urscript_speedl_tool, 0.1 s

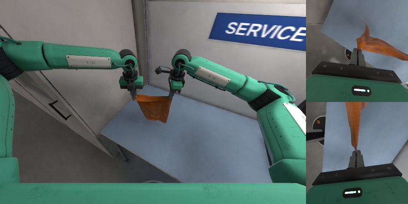R 101 393 424, -9 100 0, 0 0 100, 2. L -105 395 423, 0 100 0, 100 0 1, 2. Base. Head 0 46. Camera 723, 0 72 69, 100 0 0

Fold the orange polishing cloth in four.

speedl(in_tool([0.000, 0.000, 0.000, 0.00, 0.00, 0.00]), a=5) # right
rq_move(254) # right
speedl(in_tool([0.000, 0.000, 0.000, -0.02, -0.01, 0.00]), a=5) # left
rq_move(255) # left
set_base([-0.069, -0.061, -0.30])
set_head([0.00, 0.00])
